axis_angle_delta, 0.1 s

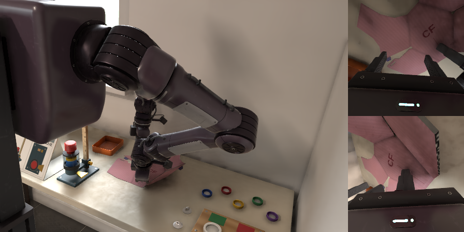R 409 -66 15, 49 25 -83, -74 -37 -56, 0. L 476 14 61, -9 3 -100, -73 -69 5, 90. Base. Camera -348 -553 641, 83 42 -38, 48 -87 9

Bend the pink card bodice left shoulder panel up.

right position: -0.4 -1.4 -1.0; rotation: -0.71 0.71 0.02 0.8; gripper: 0.0
left position: 0.1 0.1 -1.0; rotation: 0.26 0.95 0.18 0.1
base: 0.0 0.0 0.1
